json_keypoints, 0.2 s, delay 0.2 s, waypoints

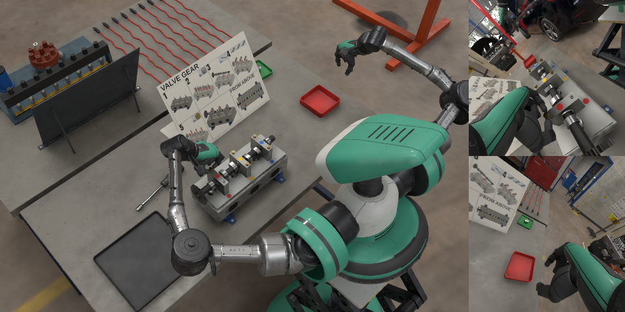R 472 -400 252, -1 0 -100, 97 -26 -1, 22, tips 15 21 124, 16 72 125, 6 44 74, -10 40 66, -21 39 60. L 491 194 153, 0 1 -100, 2 100 1, 7, tips 18 -31 107, 18 -63 108, 7 -43 74, -10 -40 66, -21 -39 59. Base. Camera -257 697 1404, 47 -38 -80, -65 -76 -2
{"right": {"points": [472.6, -399.7, 371.9, 451.5, -394.4, 252.0, 492.4, -405.3, 251.8], "thumb": [15.2, 20.7, 124.3], "index": [15.6, 72.3, 125.1], "middle": [6.1, 43.7, 74.0], "ring": [-9.6, 39.8, 66.3], "little": [-20.8, 39.0, 60.0]}, "left": {"points": [490.5, 193.2, 273.3, 491.4, 208.0, 153.4, 490.7, 180.9, 153.1], "thumb": [17.6, -30.9, 106.6], "index": [17.7, -62.8, 108.2], "middle": [6.6, -43.2, 73.6], "ring": [-9.8, -40.4, 65.7], "little": [-21.1, -38.9, 59.5]}, "base": [0.0, 0.0, 0.000]}

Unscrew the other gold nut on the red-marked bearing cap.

{"right": {"points": [472.1, -400.5, 371.4, 450.6, -395.3, 251.6, 491.6, -405.7, 251.2], "thumb": [15.2, 20.8, 124.3], "index": [15.4, 72.3, 125.5], "ring": [-9.8, 39.9, 66.1], "little": [-21.3, 39.1, 59.9]}, "left": {"points": [488.5, 190.6, 273.8, 496.9, 197.2, 153.8, 480.8, 185.1, 153.7], "thumb": [17.6, -32.2, 106.7], "index": [18.5, -54.1, 108.2], "middle": [6.6, -43.3, 73.8], "ring": [-9.9, -40.2, 65.4], "little": [-20.9, -38.9, 57.8]}, "base": [-0.2, 0.6, 0.000]}
